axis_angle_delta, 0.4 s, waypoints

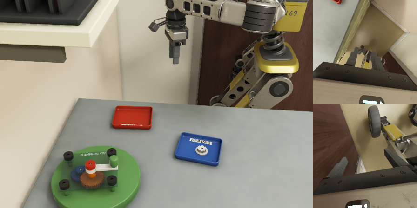R 41 -272 459, 1 0 -100, 1 100 0, 110. L 379 340 979, 0 1 -100, 35 -94 0, 38. Base. Camera 316 1418 1532, 10 -81 -58, -99 -12 0

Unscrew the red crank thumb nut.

right position: 0.0 0.0 0.0; rotation: 0.00 1.00 -0.02 0.2
left position: 0.2 0.0 -0.1; rotation: -0.03 1.00 -0.01 0.2
base: 9.7 0.0 -0.1
